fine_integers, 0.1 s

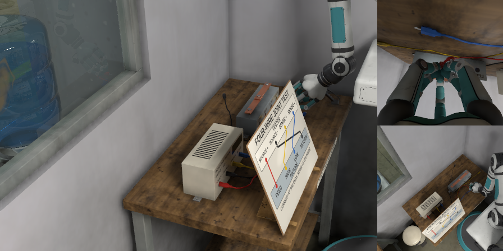R 426 -176 80, 68 -7 -73, 56 69 46, 3, tips 0 -12 145, 16 2 145, 5 6 143, -5 7 143, -5 -3 142. Base. Camera -12 1611 1069, 38 -77 -51, -91 -42 -5
42633,-17605,7975,9781,22043,2987,301,0,-1155,14493,1582,221,14471,510,620,14268,-513,732,14298,-542,-289,14164,0,0,0

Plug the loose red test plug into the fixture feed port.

43688,-13773,8382,9069,22404,3276,519,0,613,13333,-1041,369,12693,-769,-1029,12677,730,-1010,12689,1226,436,12683,-3,0,1
